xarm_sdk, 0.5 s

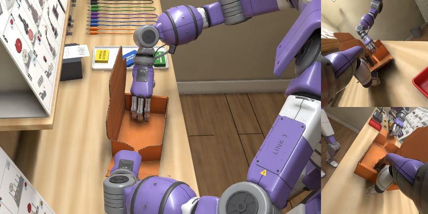R 474 -99 20, -1 -8 -100, -13 99 -8, 66, tips 15 6 125, 21 87 126, 4 87 125, -12 87 121. L 431 198 35, 18 -41 -90, -13 89 -43, 9, tips 17 -29 105, 18 -64 107, 7 -44 73, -10 -40 64. Base. Camera 176 978 909, 18 -76 -62, -97 -26 4
right.set_servo_cartesian([473.9, -99.4, 20.5, -175.6, -1.4, -172.8])
right.set_gripper_position(582)
right.move_thumb(14.7, 6.4, 124.6)
right.move_index(21.2, 86.9, 126.0)
right.move_middle(3.8, 87.4, 125.1)
right.move_ring(-12.4, 87.3, 121.5)
left.set_servo_cartesian([431.5, 198.2, 34.9, -154.2, 6.0, -168.7])
left.set_gripper_position(82)
left.move_thumb(17.5, -29.3, 105.5)
left.move_index(17.7, -63.6, 107.0)
left.move_middle(6.6, -43.5, 72.5)
left.move_ring(-9.9, -40.0, 64.3)
base.move(0.0, 0.0, 0.0)

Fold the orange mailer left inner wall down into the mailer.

right.set_servo_cartesian([471.3, -105.1, 0.3, -172.4, -2.7, -173.0])
right.set_gripper_position(628)
right.move_thumb(14.8, 6.5, 124.6)
right.move_index(20.3, 88.0, 126.2)
right.move_middle(2.1, 97.2, 128.6)
right.move_ring(-12.4, 86.7, 121.4)
left.set_servo_cartesian([436.7, 177.8, 48.5, -166.7, 10.8, -168.9])
left.set_gripper_position(10)
left.move_thumb(17.6, -33.4, 105.0)
left.move_index(18.4, -59.8, 106.0)
left.move_middle(6.6, -43.6, 71.4)
left.move_ring(-10.0, -40.5, 64.2)
base.move(0.0, 0.1, 0.0)
